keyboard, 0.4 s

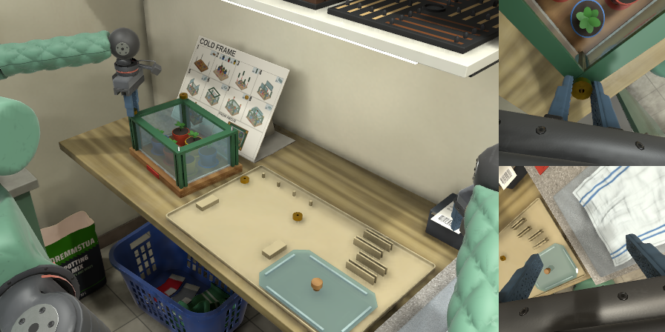R 379 611 675, 15 94 31, 39 23 -89, 110. L -353 760 1468, 0 100 0, -24 0 -97, 24. Base. Camera 920, 0 55 84, 100 0 0

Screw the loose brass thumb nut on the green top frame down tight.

L> w1 e47 x24
